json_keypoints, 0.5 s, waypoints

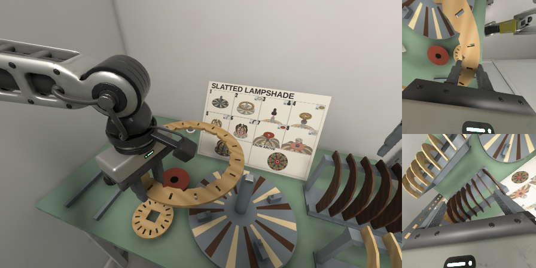R 340 -400 272, 0 0 -100, 72 70 0, 110. L 314 113 217, 0 1 -100, -85 53 1, 34. Base. Head 2 38. Camera 126 4 504, 78 3 -62, 4 -100 0
{"right": {"points": [339.2, -400.0, 391.5, 293.0, -445.2, 271.3, 386.4, -354.8, 271.8]}, "left": {"points": [314.6, 111.0, 336.7, 291.3, 126.9, 217.0, 337.5, 98.4, 216.5]}, "base": [0.0, 0.0, 0.000], "head": [0.042, 0.669]}

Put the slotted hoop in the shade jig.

{"right": {"points": [339.9, -399.7, 391.3, 293.0, -445.5, 271.6, 386.3, -354.9, 271.1]}, "left": {"points": [295.2, -2.3, 282.2, 287.3, 4.6, 162.2, 303.5, -8.1, 162.2]}}
